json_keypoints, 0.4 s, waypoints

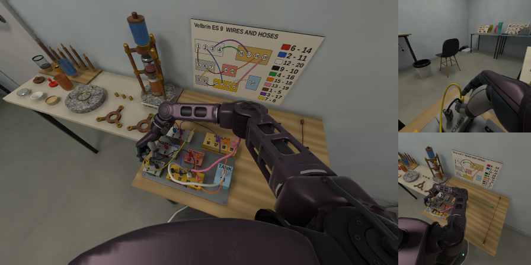R 339 164 69, -66 1 -75, 1 100 0, 9, tips 12 24 104, 13 54 105, 6 37 59, -8 34 54, -18 33 48. Base. Head -5 57. Camera 121 -7 579, 54 -4 -84, -8 -100 0
{"arm": {"points": [417.8, 163.5, 159.3, 338.6, 149.6, 69.1, 338.9, 179.0, 69.1], "thumb": [12.4, 23.6, 104.1], "index": [13.0, 54.4, 105.2], "middle": [5.7, 36.9, 59.5], "ring": [-8.5, 33.9, 54.1], "little": [-18.4, 33.4, 48.1]}, "base": [0.0, 0.0, 0.000], "head": [-0.084, 0.999]}

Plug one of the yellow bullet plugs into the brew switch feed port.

{"arm": {"points": [416.4, 164.4, 174.3, 337.1, 155.2, 84.1, 337.3, 175.2, 84.1], "thumb": [12.1, 31.2, 104.4], "index": [13.5, 46.0, 105.3], "middle": [5.6, 36.8, 62.5], "ring": [-8.5, 34.0, 55.3], "little": [-17.4, 32.6, 50.5]}, "head": [-0.086, 0.999]}
